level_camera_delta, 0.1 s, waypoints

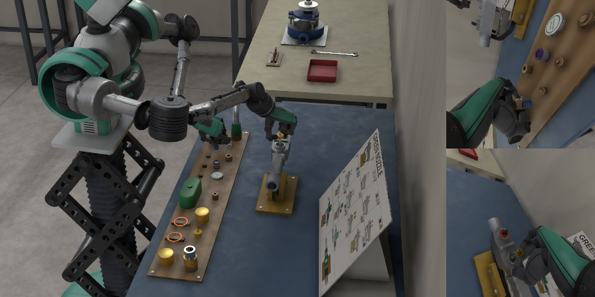R 144 988 1635, 3 100 1, 89 -3 45, 9, tips 18 30 107, 18 63 108, 7 45 62, -10 42 56, -22 42 51. L -56 1140 1873, 19 86 47, -94 2 35, 19, tips 17 -23 106, 17 -71 108, 6 -43 74, -10 -41 66, -21 -39 60. Base. Camera 1969, -2 53 85, 100 3 0

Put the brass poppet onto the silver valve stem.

R500506499499500498491t500502498i501494497m500500500r500500500l501499501 L501509502499500500501t501500500i500500499m500501499r500500499l500500499 B500500499
